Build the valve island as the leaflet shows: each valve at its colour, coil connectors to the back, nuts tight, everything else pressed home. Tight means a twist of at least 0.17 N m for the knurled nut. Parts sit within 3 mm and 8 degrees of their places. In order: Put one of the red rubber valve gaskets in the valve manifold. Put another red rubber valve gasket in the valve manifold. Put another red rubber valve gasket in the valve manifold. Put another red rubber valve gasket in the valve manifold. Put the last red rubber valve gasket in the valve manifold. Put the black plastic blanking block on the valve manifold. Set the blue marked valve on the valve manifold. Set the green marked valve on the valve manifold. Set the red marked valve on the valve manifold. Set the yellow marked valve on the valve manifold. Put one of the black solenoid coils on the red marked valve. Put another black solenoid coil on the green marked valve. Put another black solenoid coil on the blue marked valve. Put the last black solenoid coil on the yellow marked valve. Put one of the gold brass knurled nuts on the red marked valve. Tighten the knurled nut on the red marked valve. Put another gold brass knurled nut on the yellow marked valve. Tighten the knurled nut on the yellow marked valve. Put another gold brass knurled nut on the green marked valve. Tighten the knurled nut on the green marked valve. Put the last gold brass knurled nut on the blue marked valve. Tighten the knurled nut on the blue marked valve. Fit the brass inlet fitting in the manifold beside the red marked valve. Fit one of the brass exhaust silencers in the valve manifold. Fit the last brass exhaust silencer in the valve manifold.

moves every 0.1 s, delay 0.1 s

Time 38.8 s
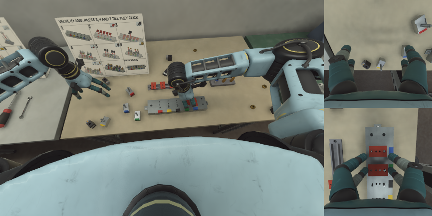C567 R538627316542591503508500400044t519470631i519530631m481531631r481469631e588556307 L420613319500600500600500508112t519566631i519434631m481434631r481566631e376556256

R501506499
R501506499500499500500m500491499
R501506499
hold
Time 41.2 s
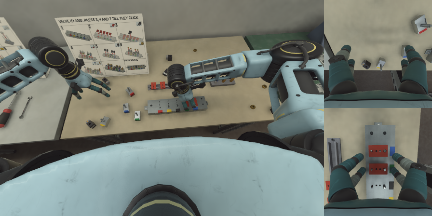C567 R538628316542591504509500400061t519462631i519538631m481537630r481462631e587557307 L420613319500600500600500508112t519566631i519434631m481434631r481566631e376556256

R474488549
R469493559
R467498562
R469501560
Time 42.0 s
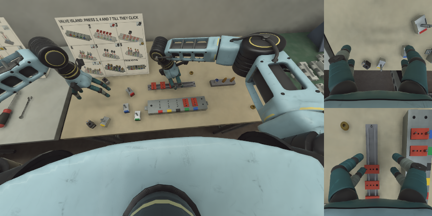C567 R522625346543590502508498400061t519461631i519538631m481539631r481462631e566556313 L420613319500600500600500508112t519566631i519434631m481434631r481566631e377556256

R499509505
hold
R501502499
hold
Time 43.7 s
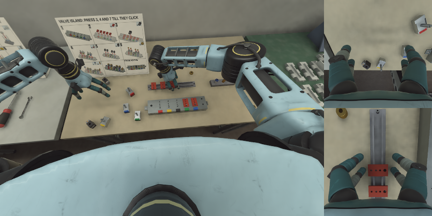C567 R521636350543590504508500400061t519461631i519538631m481539631r481462631e561562312 L420613319500600500600500508112t519566631i519434631m481434631r481566631e377556256

Rt500505500i500495500m500495500r500505500
hold
Rt500505500i500495500r500505500
Rt500505500i500495500m500495500r500505500
Rt500502500i500497500m500497499
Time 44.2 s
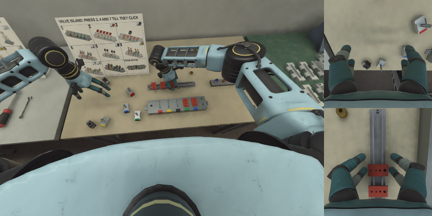C567 R521636350542590504508500400051t519466631i519534631m481534631r481466631e561562312 L420613319500600500600500508112t519566631i519434631m481434631r481566631e377556256

Rt500506499i500491499m500491498r500509498
Rt500501500i500498500m500497500r500503500
Rt500504499i500494499m500493499r500507499
Rt500499500i500502500m500498500r500501500
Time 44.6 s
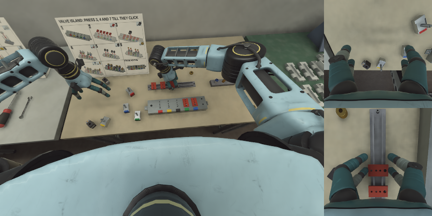C567 R521636350542590504508500400042t519471630i519529630m481532631r481468631e561562312 L420613319500600500600500508112t519566631i519434631m481434631r481566631e377556256

Ri500502501
Rt500498501
Rm500497500r500502500
Rr500503500
Rm500496500
Rr500504500
R501499499
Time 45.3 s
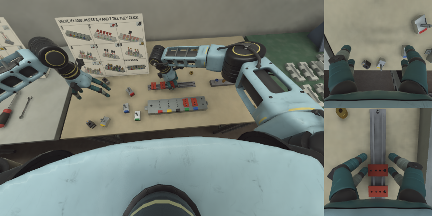C567 R521636350542590504508500400045t519469631i519530631m481531631r481468631e561562312 L420613319500600500600500508112t519566631i519434631m481434631r481566631e377556256

R501493497m500496500
R502486493r500505500
R504477480r500505499
R507472464m500495499
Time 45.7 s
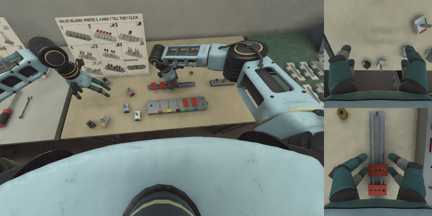C567 R521634349542591504508500400045t519469631i519530631m481531632r481468632e562561312 L420613319500600500600500508112t519566631i519434631m481434631r481566631e377556256

R510470448r500505499
R512472437r500505499
R512475434m500494499e525483498
R512481435r500506499e520482498
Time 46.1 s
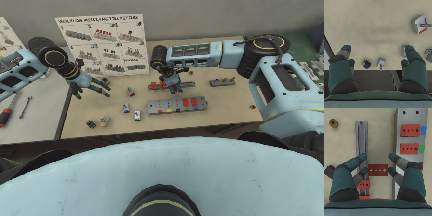C567 R523625334542591505509501400045t519470631i519530631m481531631r481469631e571557312 L420613319500600500600500508112t519566631i519434631m481434631r481566631e376556256

R510493446e511486499
R509505458
R506512473
R504513486m500493499r500507499
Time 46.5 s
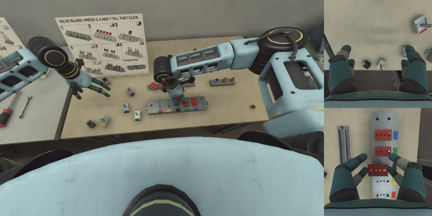C567 R526623318542591505509501400045t519470631i519530631m481531631r481469631e576552311 L420613319500600500600500508112t519566631i519434631m481434631r481566631e377556256

R502510494
hold
R501502498
Rm500493498r500507498
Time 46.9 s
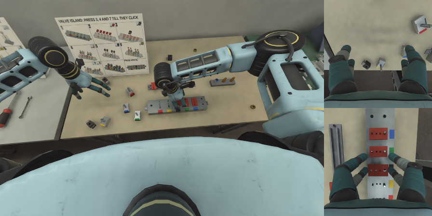C567 R526626315543590504508500400045t519470631i519530631m481531631r481469631e576554311 L420613319500600500600500508112t519566631i519434631m481434631r481566631e376556256

Rm500492498r500508498
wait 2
R501501499
R501503499
R500505499m500492499r500508499
R500507499m500491499
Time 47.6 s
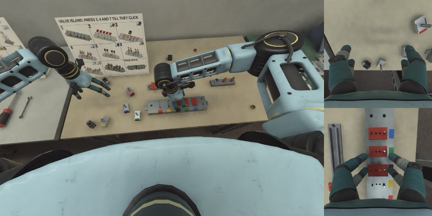C567 R526627315542590504508500400045t519470631i519530631m481531631r481469631e576554311 L420613319500600500600500508112t519566631i519434631m481434631r481566631e376556256

R501507499r500509499
R501506499
R501505499
hold
